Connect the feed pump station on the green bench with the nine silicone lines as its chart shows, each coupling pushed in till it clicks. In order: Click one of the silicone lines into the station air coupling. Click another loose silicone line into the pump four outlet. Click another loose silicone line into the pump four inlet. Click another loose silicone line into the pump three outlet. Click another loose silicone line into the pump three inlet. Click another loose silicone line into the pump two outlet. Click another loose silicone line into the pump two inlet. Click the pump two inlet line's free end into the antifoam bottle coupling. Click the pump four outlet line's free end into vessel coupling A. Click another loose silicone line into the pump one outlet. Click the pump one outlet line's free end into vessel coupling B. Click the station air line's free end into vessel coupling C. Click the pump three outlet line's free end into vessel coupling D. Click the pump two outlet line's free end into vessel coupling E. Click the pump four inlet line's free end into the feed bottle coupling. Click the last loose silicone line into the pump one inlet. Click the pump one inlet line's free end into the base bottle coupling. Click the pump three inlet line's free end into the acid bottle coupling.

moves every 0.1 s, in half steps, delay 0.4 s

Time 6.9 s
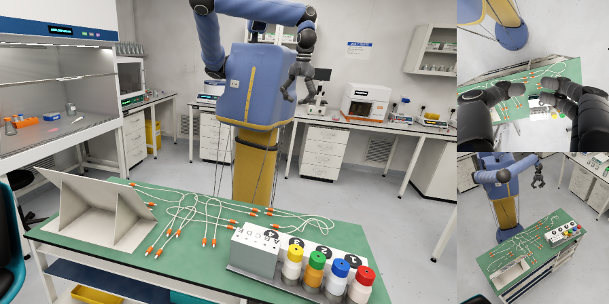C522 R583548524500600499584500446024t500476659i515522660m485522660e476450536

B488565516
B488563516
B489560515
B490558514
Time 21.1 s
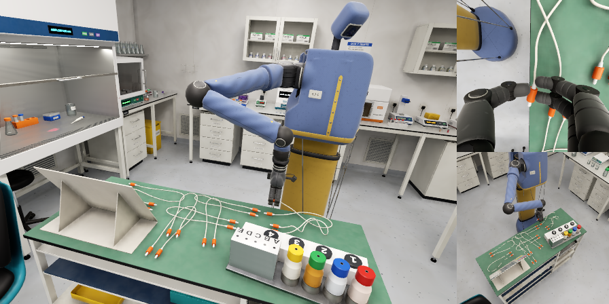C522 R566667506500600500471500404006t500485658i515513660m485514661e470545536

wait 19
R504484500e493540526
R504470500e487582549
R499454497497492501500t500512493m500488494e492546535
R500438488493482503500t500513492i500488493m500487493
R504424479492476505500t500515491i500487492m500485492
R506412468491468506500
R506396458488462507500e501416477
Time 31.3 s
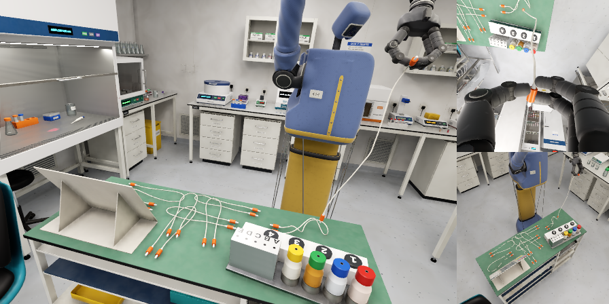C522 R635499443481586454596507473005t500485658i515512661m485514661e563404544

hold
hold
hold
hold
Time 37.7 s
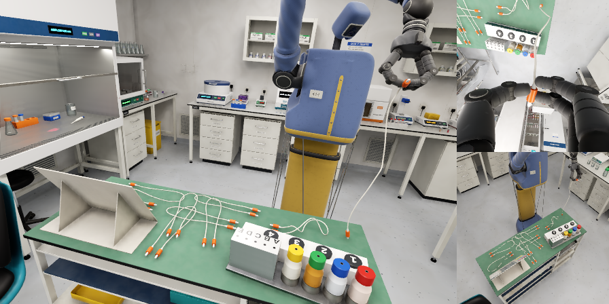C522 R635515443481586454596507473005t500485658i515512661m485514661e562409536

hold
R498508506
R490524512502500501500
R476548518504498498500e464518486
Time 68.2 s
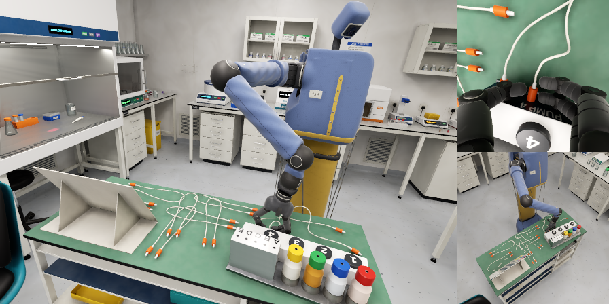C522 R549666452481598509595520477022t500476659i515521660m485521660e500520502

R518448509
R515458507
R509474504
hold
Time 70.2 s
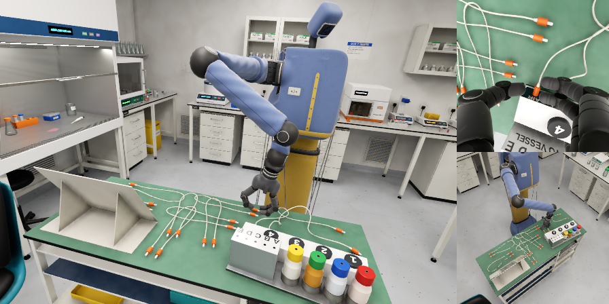C522 R535651464481598507596520483024t500476659i515523660m485522660e479509510

hold
hold
hold
hold
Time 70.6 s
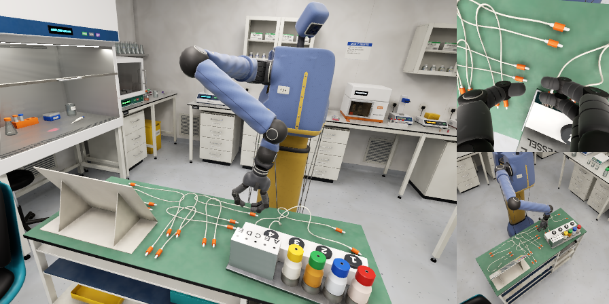C522 R527651468481598507597520486024t500476659i515523660m485522660e469509512

hold
R503498509501492498500
R512500515502482497500
R521504523503466495500
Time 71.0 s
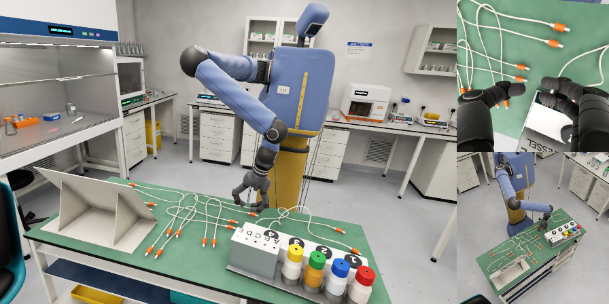C522 R527651468480598507597521486024t500476659i515523660m485522660e468509512

R527506532505452492500
R530508538507444490500e491496506
R529508540507442490500e491492506
R528508542505440489500
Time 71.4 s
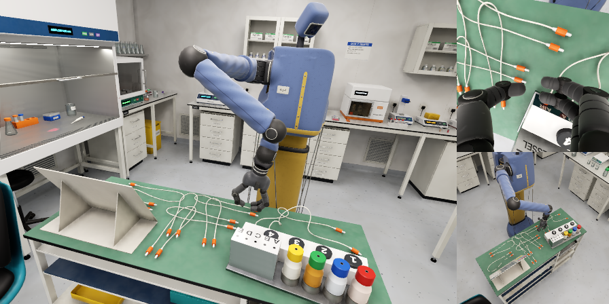C522 R528651470481598506598519495024t500476659i515523660m485522660e467509513

R528508542505440489500
R530510541504440491500
R532510540502442489500e495500504
R532510542502440489500
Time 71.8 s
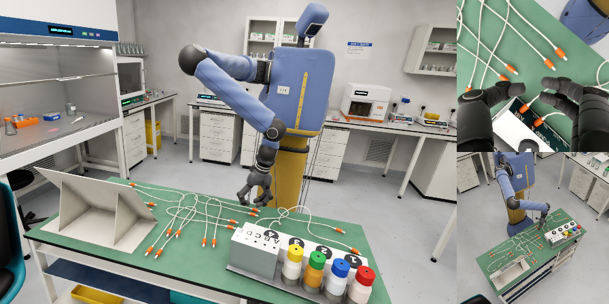C522 R534653478486599504592511537024t500476659i515523660m485522660e466508513

R530508541502440489500
R529508540499444490500
R525508538499448490500
R521506530500460493500e492502505
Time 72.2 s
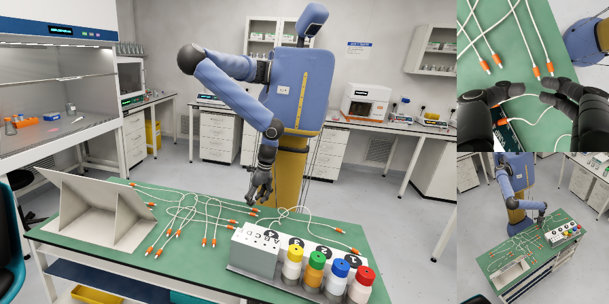C522 R540656485491600502571505570024t500476659i515523660m485522660e465507514

R514502519500474496500
R509498508499488497500
hold
hold
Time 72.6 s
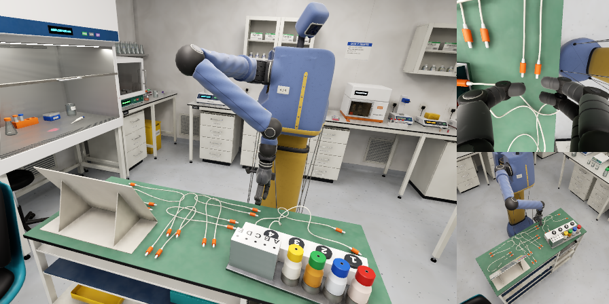C522 R546658494498600500536501593024t500476659i515523660m485522660e463508515

hold
hold
hold
R502498501
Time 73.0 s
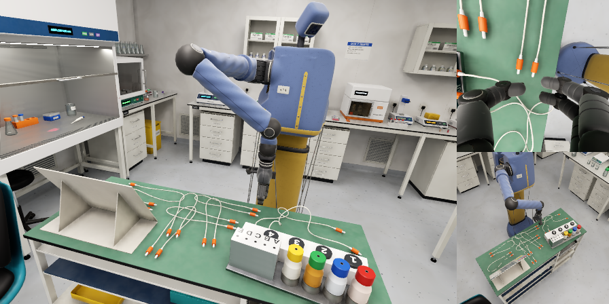C522 R547659496500600500524500597024t500476659i515523660m485522660e463508515

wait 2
R492522509492500505500e476546511
R480544516486500507500e469574515
R475556520483500508500
R480552516481500507500e480566513
R488542511e477568516
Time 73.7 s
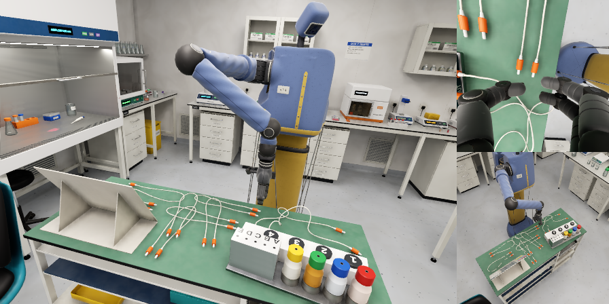C522 R547659496500600499524501597024t500476659i515523660m485522660e463508516

R497530508e480556516
R502516504499500502500e492532509
R505508503e497516505
R507502507
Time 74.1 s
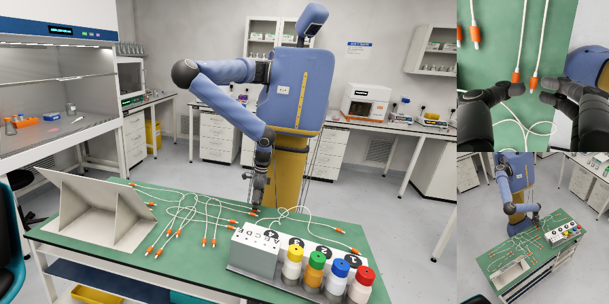C522 R542669499495599488524512596024t500476659i515523660m485522660e458522518

R507506514
R508500517
R508496517503500499500
R508498517507500497500
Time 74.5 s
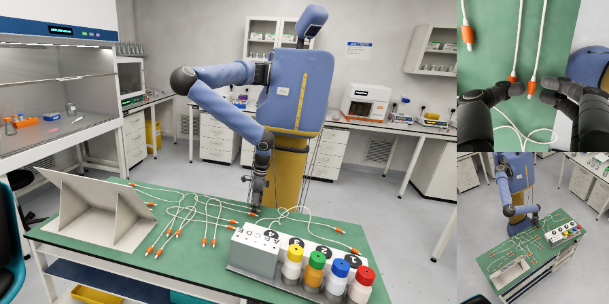C522 R542674499494599487524514596024t500476659i515523660m485522660e456529519

R509500515510500495500
R507500512513500494500
R506502509515500495500
R502502504512500496500
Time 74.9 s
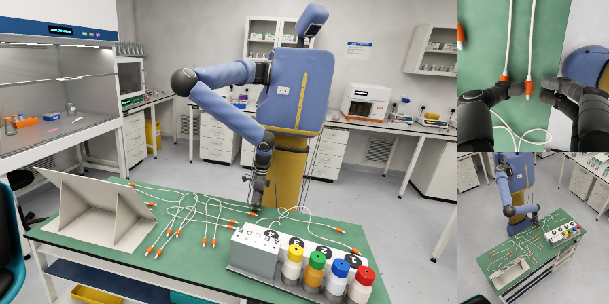C522 R543675502495599488524513596024t500476659i515523660m485522660e457531519

R497500501509500497500
R492500502
R490500505
R494500506
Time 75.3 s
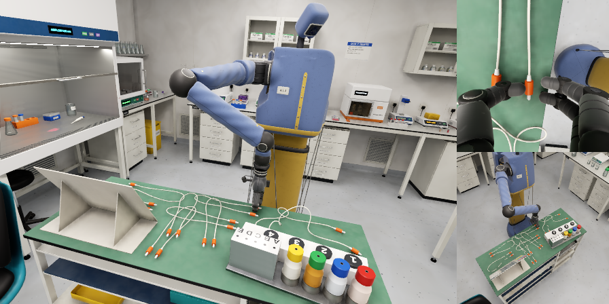C522 R544676505499600498524503597024t500476659i515523660m485522660e455532520

hold
hold
hold
R501496503
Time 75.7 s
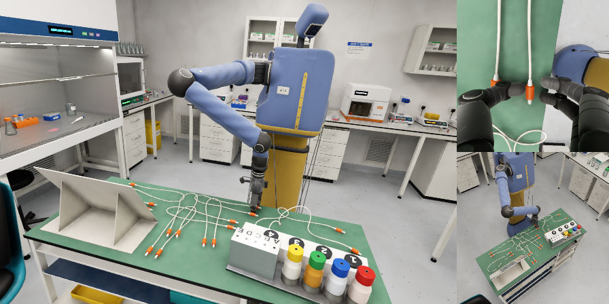C522 R542676505500600501524499597024t500476659i515523660m485522660e453532522

R498496503
R499502502
R502508501
hold
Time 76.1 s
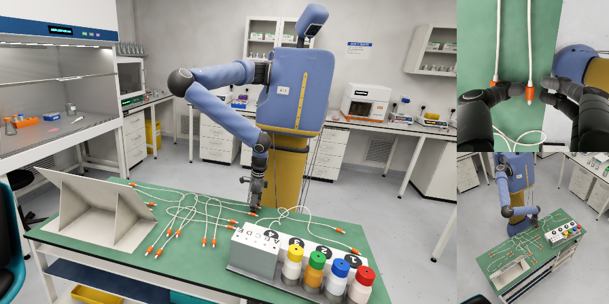C522 R542676506500600501524499597024t500476659i515523660m485522660e453532522

hold
R503498502t500502500i500498500m500497500
R504496500t500504500i500495500m500495500
Rt500504500m500495500
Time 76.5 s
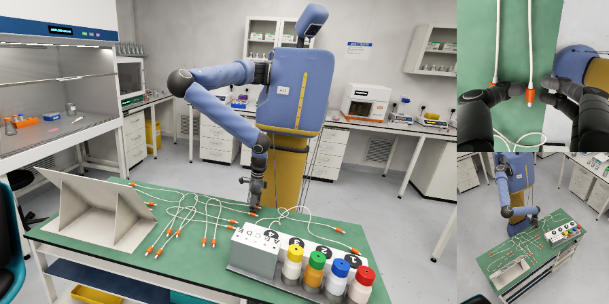C522 R541677506500600500524500597024t500476658i515523660m485522660e452532523

Rt500504500i500495500m500495500
Rt500503500i500495500m500495500
Rt500503500i500495500m500495500
Rt500498500i500495500m500500499
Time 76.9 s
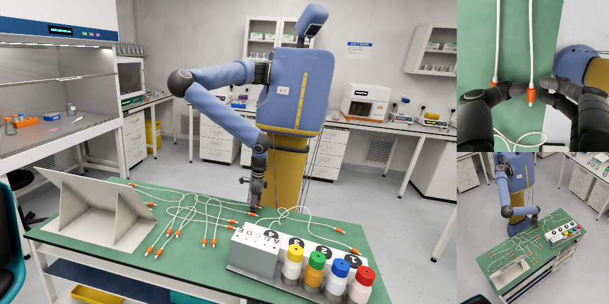C522 R541677506500600500524500597019t500479659i515520660m485519660e453532523

Ri500495500m500501500
Ri500495500
Ri500495500
Ri500495500
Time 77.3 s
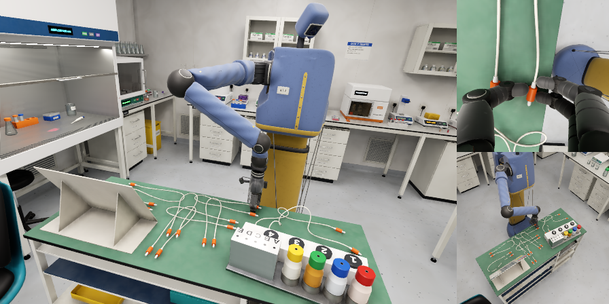C522 R541677506500600501524499597010t500482659i515515660m485515661e453532523

R503496502t500505499i500498499m500497499
R503490502t500511495i500495496m500492496e497488501
R502482501t500514493i500492494m500490495
R502472501t500513493m500490495
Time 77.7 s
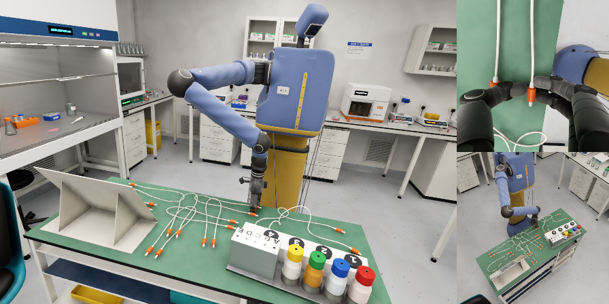C522 R541677506500600501524499597011t500479659i515509660m485516660e453532523

R503464502i500491495m500490495
R502460501t500512493i500490495
R502464501t500513493m500489495
R502476501
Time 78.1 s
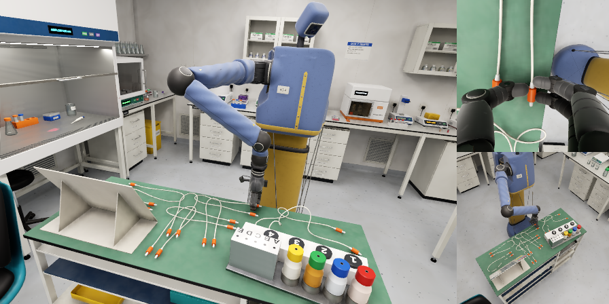C522 R541674506500600501524500597007t500482658i515509660m485514660e453530522

Rt500514493i500489494
Rt500514492m500488494
Ri500488494
R503494502t500515491i500488493m500487493
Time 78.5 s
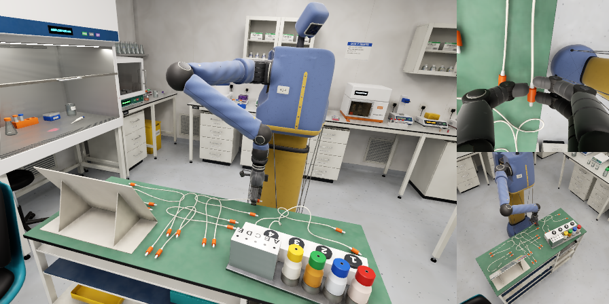C522 R541668506500600500524500597007t500482658i515509660m485514660e452525523

R503480502499502502500i500487493
R499462502499504502500
R485436497495514504500t500516491m500486493e482452517
R468412494491526506500e473432528
R454398489488534507500i500486492e465422539
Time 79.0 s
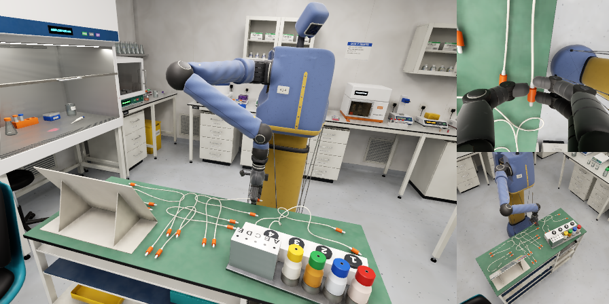C522 R541666506500600501524499597006t500483658i515509660m485514660e452524523

R447398490488538507500t500516490e460424548
R444398487487538506500e461426553
R443398489487538506500e460428558
R443396489488538504500e461430563
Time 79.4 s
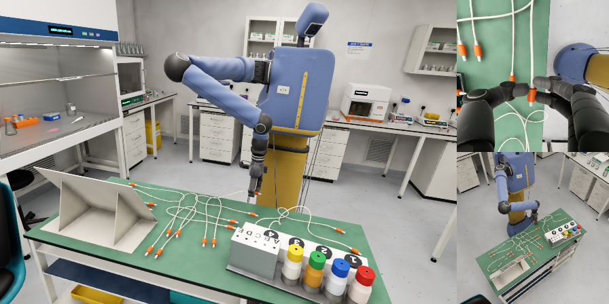C522 R538654505497600496534504594006t500483658i515509660m485514660e448514526

R444396487486538503500e461434568
R442396486484538502500e462438573
R444398487486538500500e463444576
R442396486484538499500e461448582
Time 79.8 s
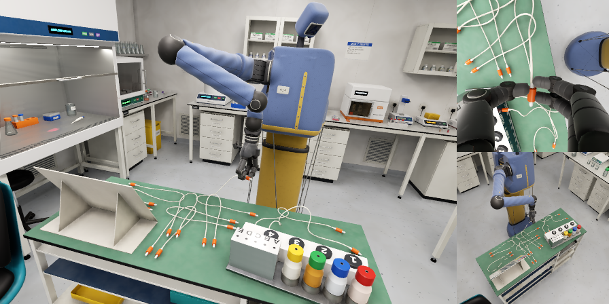C522 R525632502492599488559515579006t500483658i515509660m485514660e440498538

R442396486484538499500e463454583
R443398489485536497500e467460584
R445398489483536496500e465466587
R444396487483536494500e466474590
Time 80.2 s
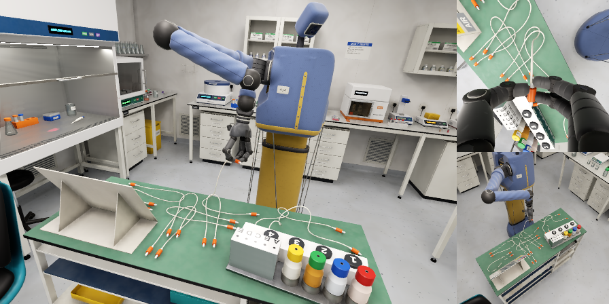C522 R513613499488597481576522561006t500483658i515509660m485514660e432484553

R444398487483536494500e470478587
R445396489481534492500e472484587
R448396488482534491500e474490584
R450392489480534490500e478492579
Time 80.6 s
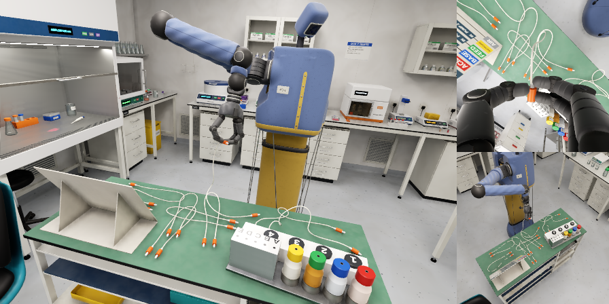C522 R498587496484594471592525530006t500483658i515509660m485514660e425474572

R454392489482534488500e481494573
R459396493482532488500e484498566
R466406494485526490500e490494556
R474418495488518492500e502474552
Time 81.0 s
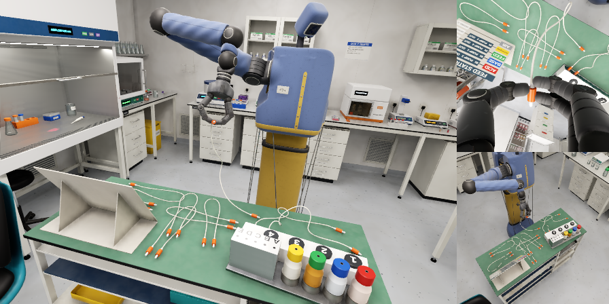C522 R486565493482591463598520502006t500483658i515509660m485514660e420469590

R483436496493510496500e511460545
R492454497e512466534
R496470500e508478524
R500470500e512474522
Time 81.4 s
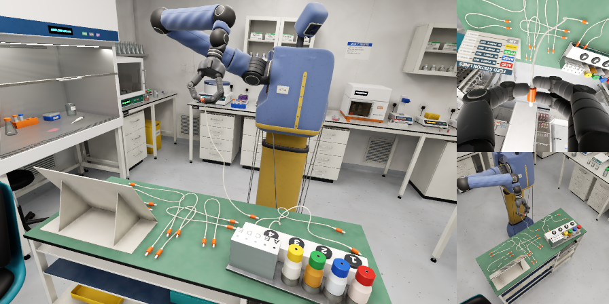C522 R476543491481588455597509478006t500483658i515509660m485514660e417466604

R502462501e515466524
R505460503e511474519
R505460503
R503460502
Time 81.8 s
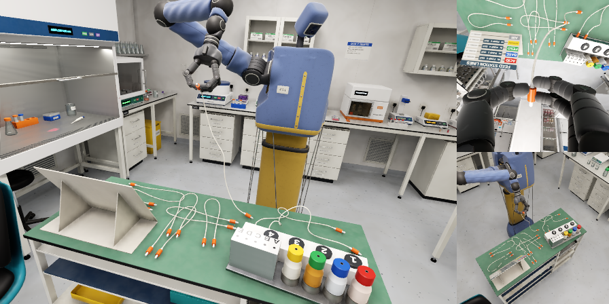C522 R472533490481587454596507473006t500483658i515509660m485514660e420458611

R503462502
R503466502
R503466502
R504466500
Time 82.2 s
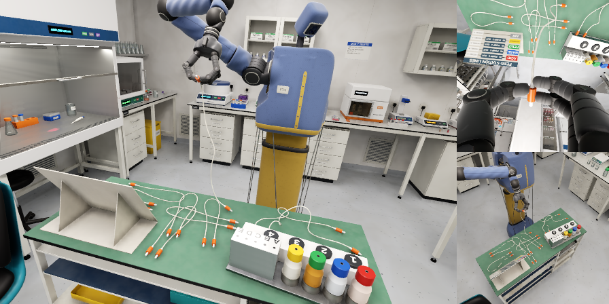C522 R472526490481587454596507473006t500483658i515509660m485514660e423451614

R506468502e506490509
R505472503
R505474503
R503474502e505492508
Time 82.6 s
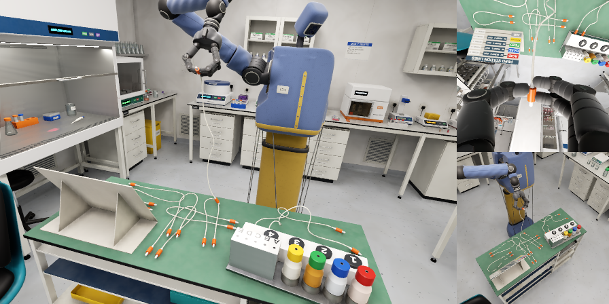C522 R472519490481587454596507473006t500483658i515509660m485514660e425449615

R504476500e508484513
R504478500e510484514
R505480503e508488513
R505486503e503494509
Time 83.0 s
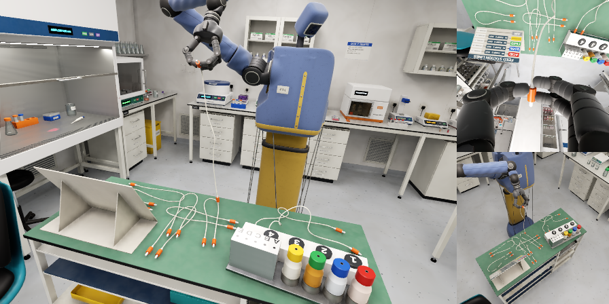C522 R472514490481587454596507473006t500483658i515509660m485514660e426446616

hold
R503496502
hold
R503496502
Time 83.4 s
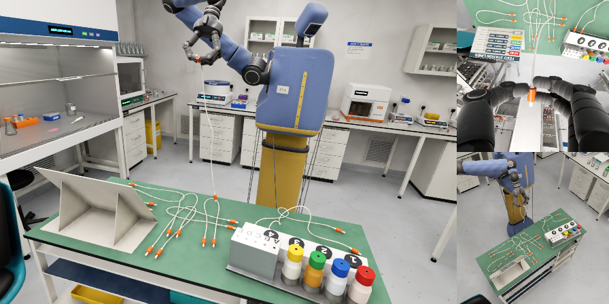C522 R472509490481587454596507473006t500483658i515509660m485514660e429441619

hold
hold
hold
R505496503
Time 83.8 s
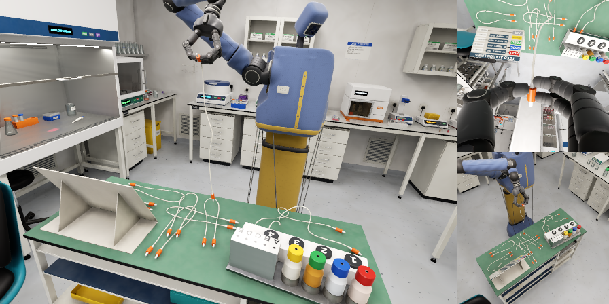C522 R472508490481587454596507473006t500483658i515509660m485514660e430440619

hold
hold
hold
hold
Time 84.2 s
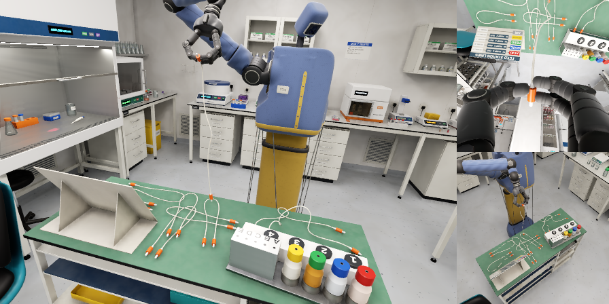C522 R472508490481587454596507473006t500483658i515509660m485514660e430440619

hold
hold
hold
hold
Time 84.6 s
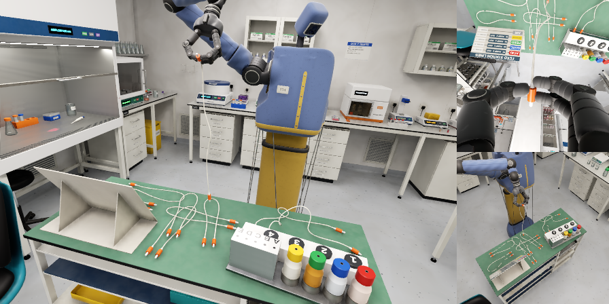C522 R472508490481587454596507473006t500483658i515509660m485514660e430440619

hold
hold
hold
hold
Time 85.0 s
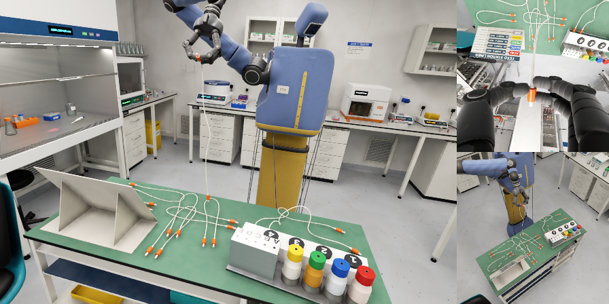C522 R472508490481587454596507473006t500483658i515509660m485514660e430440619

hold
R511508502
R521526501502502501500
R533550500504504500500
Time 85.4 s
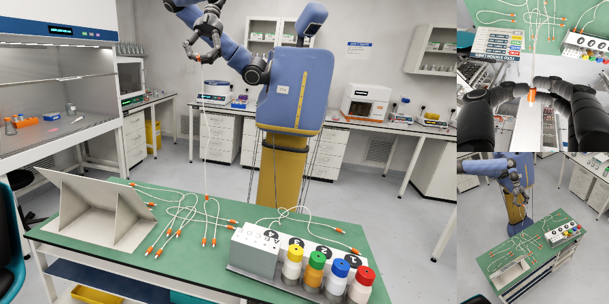C522 R472508490481587454596507473006t500483658i515509660m485514660e430440619

R546574499510506499500e507500452
R554592497513506499500e518494435
R563602498514508500500e522494419
R569604500514508500500e527498408
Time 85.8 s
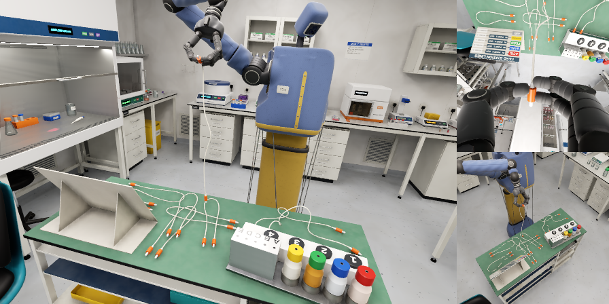C522 R473510490481587454596507473006t500483658i515509660m485514660e430440617

R572604499516508498500e531502401
R575602498516506498500e538506394
R578598498514506500500e543510390
R579596496514506500500e548518386
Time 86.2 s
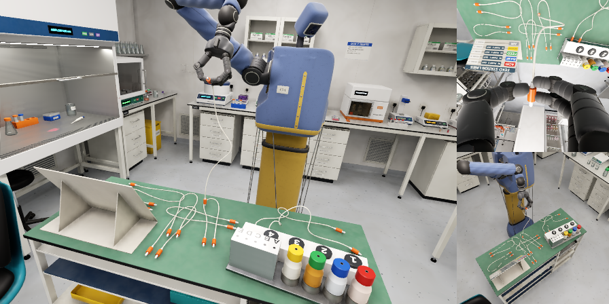C522 R483527490479590461595509469006t500483658i515509660m485514660e435438602

R579596496514506500500e552524383
R578596493514506500500e553532384
R579598492512504500500e558542385
R580600490512504500500e562550385
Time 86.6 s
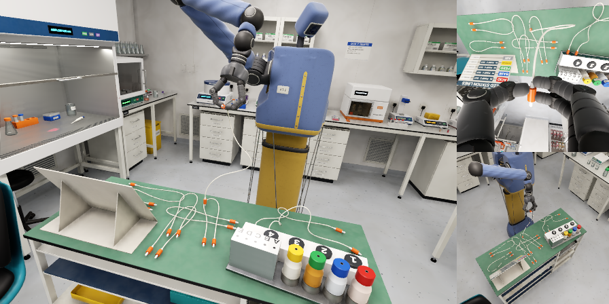C522 R500553489477594474592513464006t500483658i515509660m485514660e445437578

R577596488512504500500e563556391
R575598487512504500500e563564395
R576602485512504500500e565572399
R573600483510502499500e563576410
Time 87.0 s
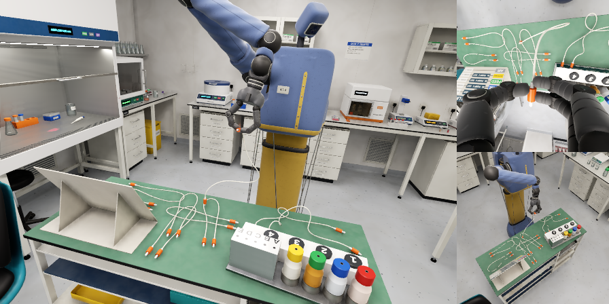C522 R517576487475596485591518462006t500483658i515509660m485514660e459442552

R571602482510502499500e563582414
R568602480510502499500e561588420
R566604476508502498500e564590427
R564606475508500498500e566590435
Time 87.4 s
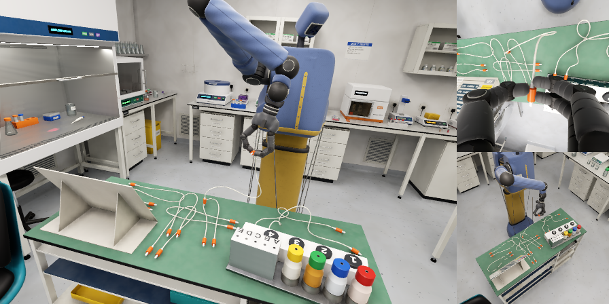C522 R530595484474596494589522461006t500483658i515509660m485514660e475455528

R562604474507500500500
R562606471508500498500
R559606467508500498500e567600453
R555602459507500497500e568594461
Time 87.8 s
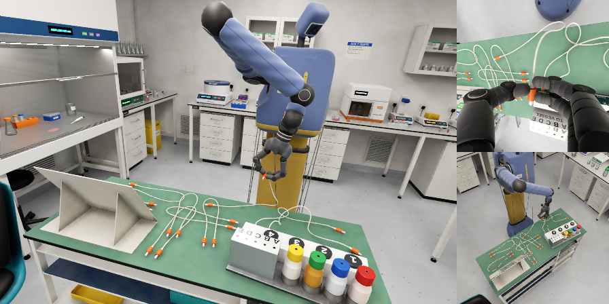C522 R547621479473596504588526461004t500484658i515508660m485513660e491473510

R550600449506500499500e569594466
R525582440504500498500e550578478
R500562433502500497500
R490538446
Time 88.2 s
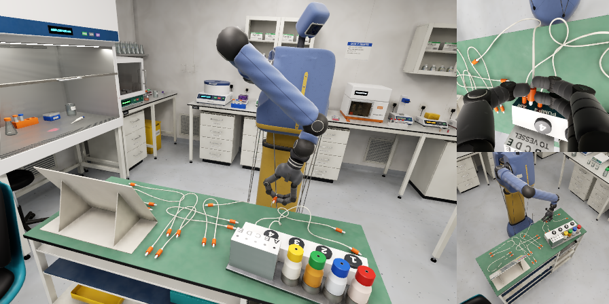C522 R558641473474596511588528462004t500484658i515508660m485513660e506493498

R490520467
R495506485t500516491i500486492m500485493
hold
R500496500
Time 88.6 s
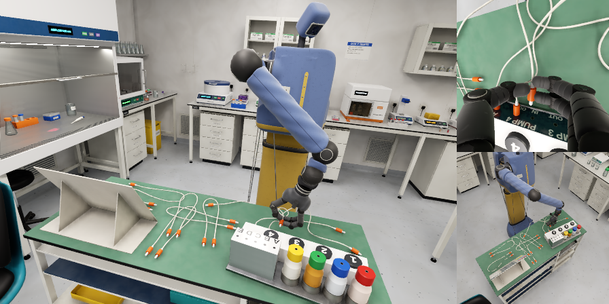C522 R565663460475595517588530464004t500484658i515508660m485513660e518510492

Rt500517490i500486491m500485492
hold
hold
hold
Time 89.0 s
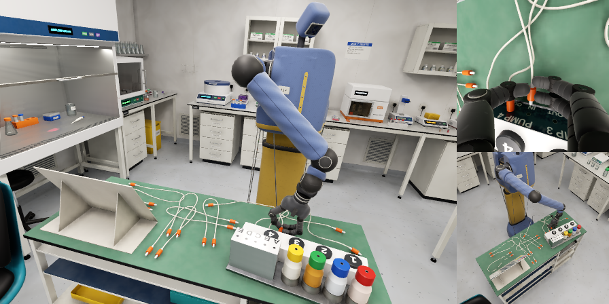C522 R564666455476596516589529464004t500484659i515508661m485513661e519513492

hold
R502498501
hold
hold
hold
